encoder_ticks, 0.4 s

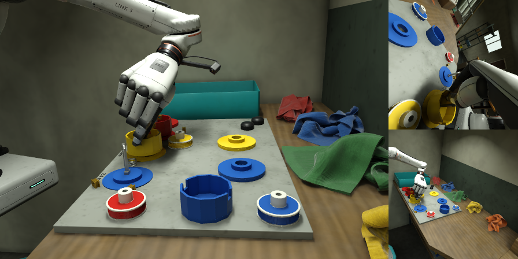R joints -34 28 86 -79 129 59, 506 158 874, -38 -19 -90, 25 -96 10, 0, tips 22 53 178, 22 81 179, 9 62 96, -14 58 86, -30 57 78. Torso joints 355. Base. Camera 898 -397 1095, -40 87 -30, 92 40 -5
1661,2369,3026,1154,3515,2725,0,22,53,178,22,81,179,9,62,96,-14,58,86,-30,57,78,355,0,0,2048

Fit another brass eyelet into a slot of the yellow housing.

1661,2368,3026,1153,3515,2724,5,22,46,178,22,87,179,9,62,99,-14,58,89,-30,57,80,355,0,0,2048
